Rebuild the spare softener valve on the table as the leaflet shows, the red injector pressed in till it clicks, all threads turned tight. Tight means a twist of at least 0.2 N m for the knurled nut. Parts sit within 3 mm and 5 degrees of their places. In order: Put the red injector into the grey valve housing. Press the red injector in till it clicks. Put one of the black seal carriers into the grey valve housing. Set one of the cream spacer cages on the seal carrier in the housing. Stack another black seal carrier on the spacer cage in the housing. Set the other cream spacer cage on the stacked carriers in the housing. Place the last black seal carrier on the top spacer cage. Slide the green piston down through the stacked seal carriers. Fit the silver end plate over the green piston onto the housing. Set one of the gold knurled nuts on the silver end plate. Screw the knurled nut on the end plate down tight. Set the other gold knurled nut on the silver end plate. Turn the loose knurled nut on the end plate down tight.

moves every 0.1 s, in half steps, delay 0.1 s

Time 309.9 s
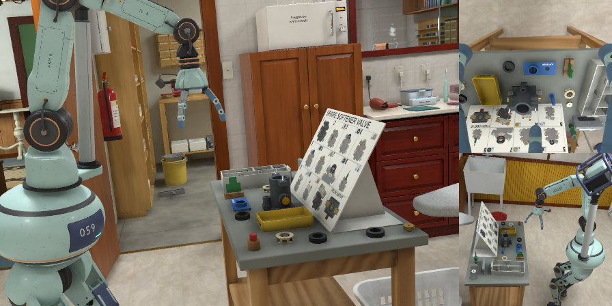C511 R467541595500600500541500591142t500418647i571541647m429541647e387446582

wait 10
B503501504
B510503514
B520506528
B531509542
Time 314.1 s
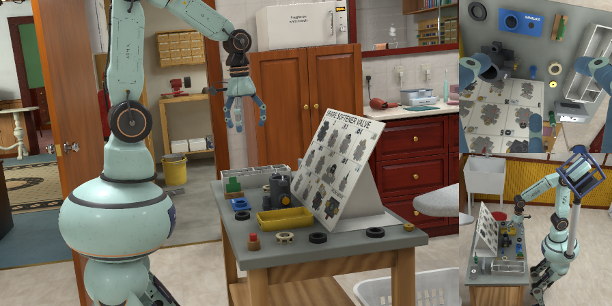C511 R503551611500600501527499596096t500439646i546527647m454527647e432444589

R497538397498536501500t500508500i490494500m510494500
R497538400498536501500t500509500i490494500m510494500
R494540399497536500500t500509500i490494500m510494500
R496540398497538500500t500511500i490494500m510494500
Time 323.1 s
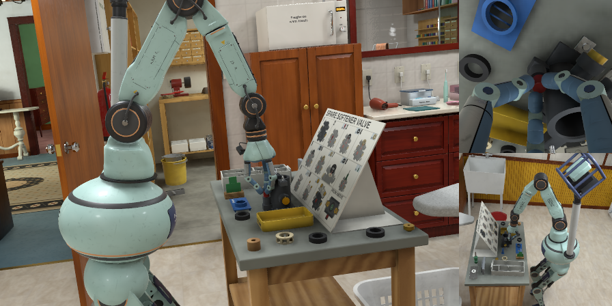C511 R514596588506600497599495513013t500490647i515508646m486508646e470457590

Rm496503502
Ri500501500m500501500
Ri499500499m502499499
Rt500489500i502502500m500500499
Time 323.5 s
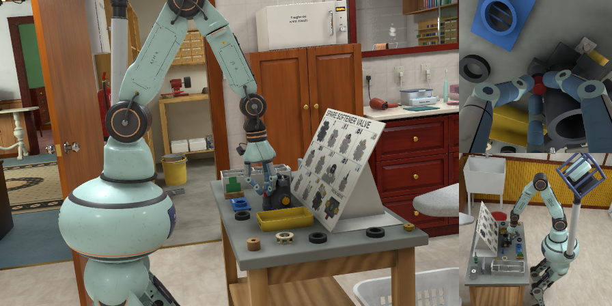C511 R514597588506600497599495513017t500490647i516509647m482511648e470457590

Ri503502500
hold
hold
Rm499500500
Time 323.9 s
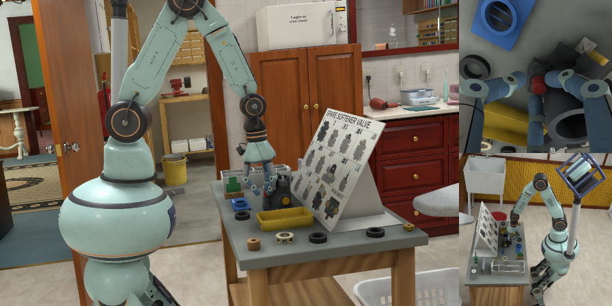C511 R514597588506600497599495513026t500479647i518511647m482511647e470457590

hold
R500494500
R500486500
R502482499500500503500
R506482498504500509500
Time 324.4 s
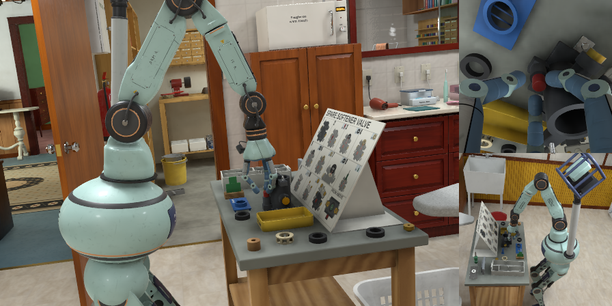C511 R514595588505600497599495513027t500479647i519511647m481511647e469456590

R506488498507500510500
hold
hold
hold
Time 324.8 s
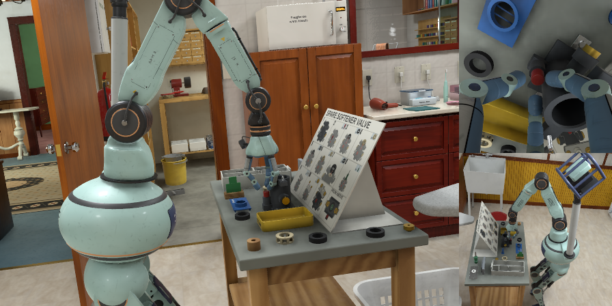C511 R514592588501600500599499513027t500479647i519511647m481511647e468456589

hold
Rt500506500i495497500m505497500
hold
Rt500506500i495497500m505497500
Rt500506499i495497499m505497499
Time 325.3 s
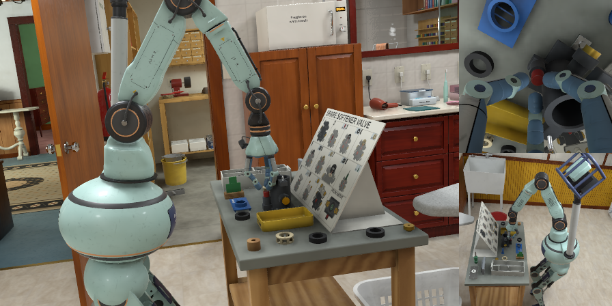C511 R514592588501600500599499513018t500484647i515509647m485508647e468456589

Rt500506500i495497500m505497500
Rt500505500i495497500m505497500
Rt500505500i495497500m504498500
Rt500506500i495497500m505497500
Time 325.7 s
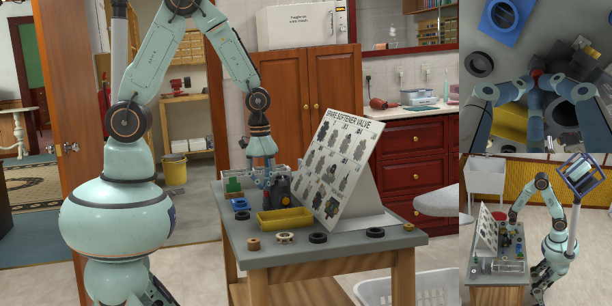C511 R514592588501600500599499513006t500490647i510506647m490505647e468456589

Ri495497500m505497500
R500504500t500502499i498498499m502499499
R500508500t500506497i493496496m507496496
R500514500i493496496
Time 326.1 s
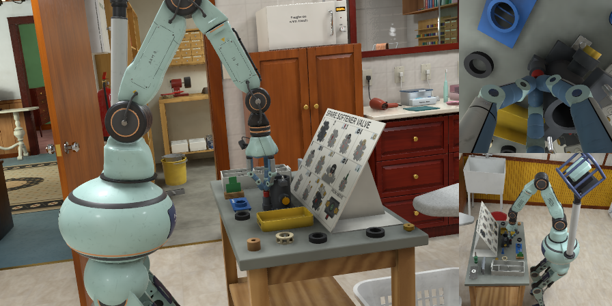C511 R514593588501600500599499513000t500493647i507504648m493504648e469456589

R500516500
R500516500
R500522500
R500526500
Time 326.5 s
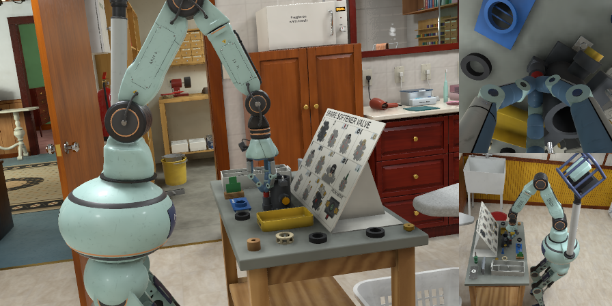C511 R514595588501600500599499513000t500493647i506503646m494503646e470457589

R497530500
R497532500t500511494i488495494m512495494
R497532500t500517491i481490489m519491489
Rt500518490i479490487m520490487
hold
R496524498
R496514498
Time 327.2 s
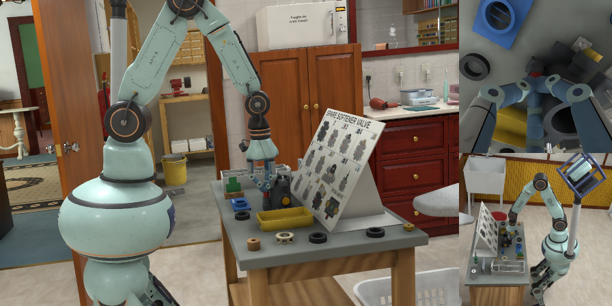C511 R515595588502600500599498513000t500493647i506502645m495502645e471457589

R498506497
R499498498i480489487
R499498498
hold
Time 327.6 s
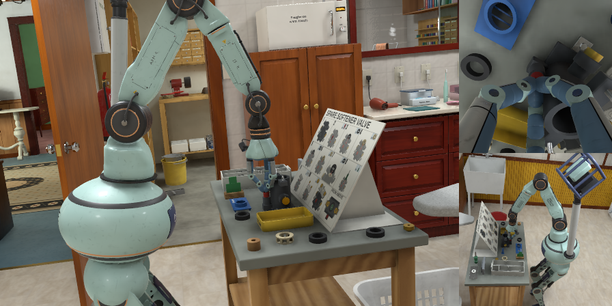C511 R514594588501600500599499513000t500494647i505503646m494503646e470457589

hold
hold
R500490500t500513492i484490489m516491489
R500478500t500496498i500500497m500500497
R499468498500494500500t500480500i519511500m481511501
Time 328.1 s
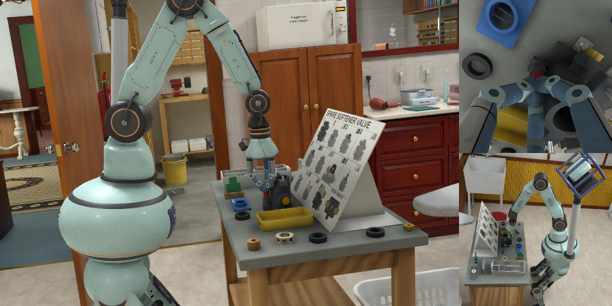C511 R514594588501600500599499513000t500494647i505503646m494503646e469457589

R494462495500484500500t500475500i526516500m474515501
R482466486500464500500t500476501i523514502
R469474476500448503500t500486500
R461484469498436501500m495503500
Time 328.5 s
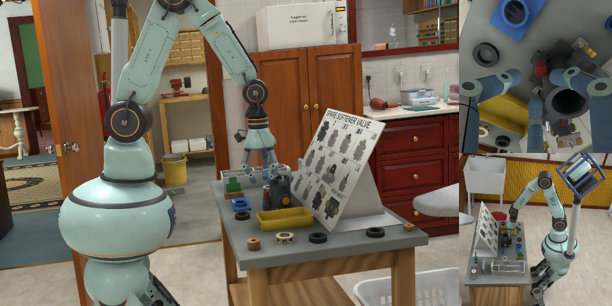C511 R512586586501600500596499527045t500470647i526516646m473515647e462453589

R458494464500430500500i502501500
R459502466500430500500
R460510467498428501500
R465522471498428501500
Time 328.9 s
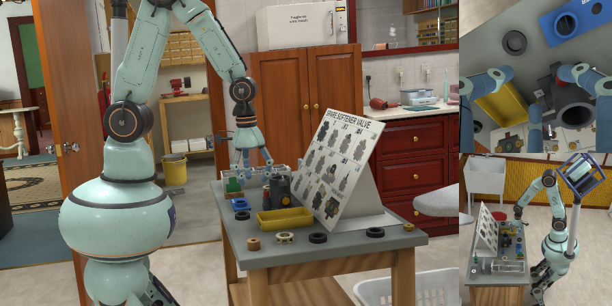C511 R504584579501600500571499570057t500464647i531518647m469518647e456450587

R468532474498428501500
R477540482498436501500
R486540488500446500500
R494534495500460500500
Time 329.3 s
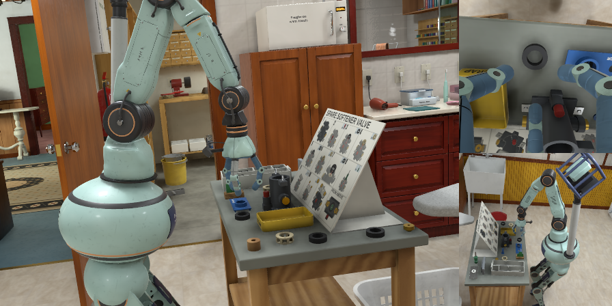C511 R497591573501600500527500596057t500464647i531518647m469518647e459451584

R498524497500474500500
R499514498
R500504500500496500500
hold
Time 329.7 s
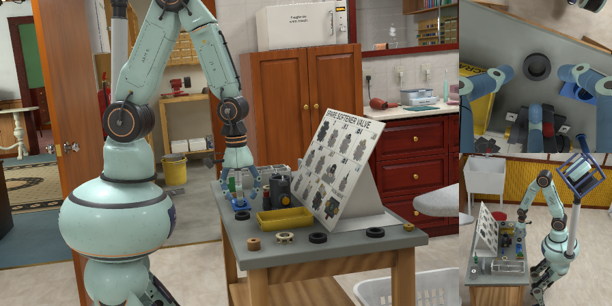C511 R496596572501600500506500600057t500464647i531518647m469518647e464454583

hold
hold
R501516502
R500534503
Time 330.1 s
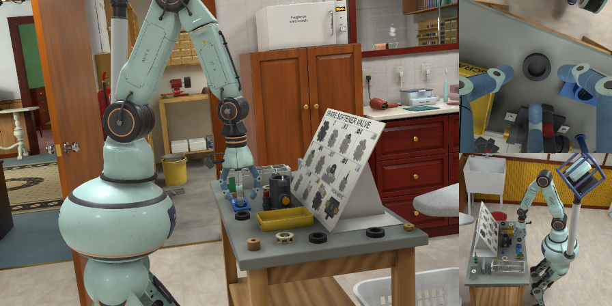C511 R496597573501600500505500600057t500464647i531518647m469518647e464454583

R500538503
R498534501
R500530500
R500524500
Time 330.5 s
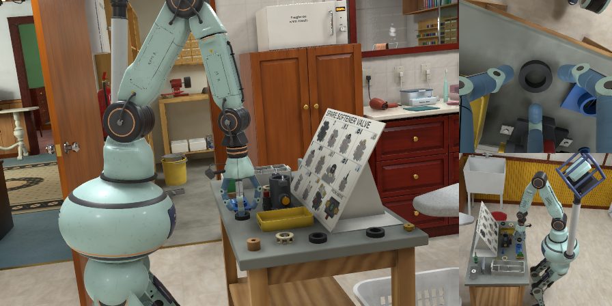C511 R496605573500600500505500600057t500464647i531518647m469518647e472458581

R500512500
hold
hold
Rt500506500i495497500m505497500
hold
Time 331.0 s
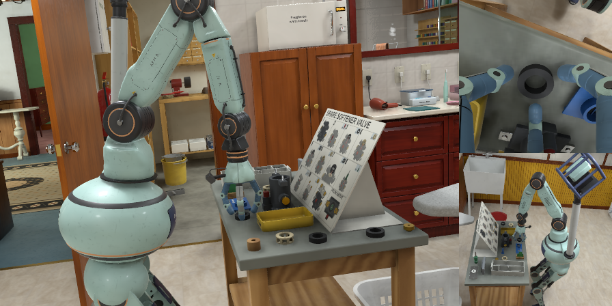C511 R496607573501600500505500600057t500464647i531518647m469518647e475461581

Rt500506500
Rt500506500i495497500m505497500
Rt500506500i495497500m505497500
Rt500506500i495497500m505497500
